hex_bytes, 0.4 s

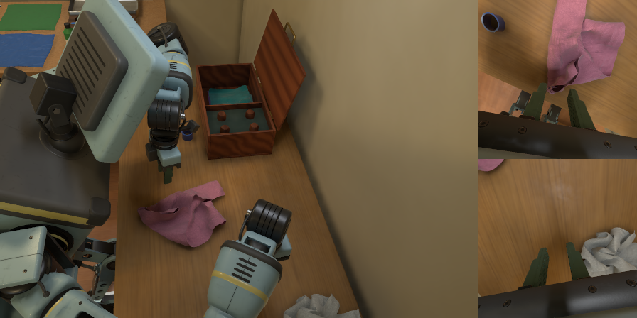R 101 810 383, 0 100 0, 96 0 26, 30. L -143 789 642, -7 100 -2, 44 1 -90, 35. Base. Camera 959, 5 74 67, 100 -7 0

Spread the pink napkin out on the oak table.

800800800800800800BB2AB77EC5817D38A8769AF5800800800
